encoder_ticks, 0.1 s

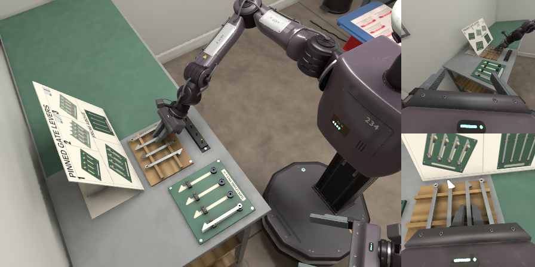R joints 101 85 -120 107 -25 -18 -79, 575 -411 31, 73 1 -68, 1 -100 0, 17. L joints 15 60 29 140 -72 10 -101, 434 174 308, 62 -70 -36, -78 -56 -28, 110. Torso joints 618. Base. Camera 661 210 951, -21 -50 -84, -87 48 -7
3202,3017,679,3268,1764,1845,1145,17,2214,2727,2379,3635,1231,2163,897,110,618,0,0,2048

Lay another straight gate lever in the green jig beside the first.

3203,3017,679,3268,1764,1846,1145,0,2214,2727,2379,3635,1231,2163,897,110,618,0,0,2048
